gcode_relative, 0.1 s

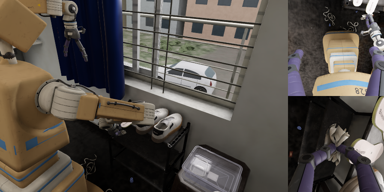R 448 -180 521, 63 12 -77, 75 14 64, 0, tips 0 -8 147, 0 8 148. L 405 55 962, 0 0 -100, 0 -100 0, 126, tips 0 75 146, 0 -74 147. Base. Camera -280 -716 1268, 78 40 -48, 47 -88 3

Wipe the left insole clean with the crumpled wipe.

T1 G91 G1 X9.0 Y-1.9 Z0.2
T1 M100 (thumb) 0.0 -1.5 0.9
T1 M100 (index) 0.0 1.6 1.5
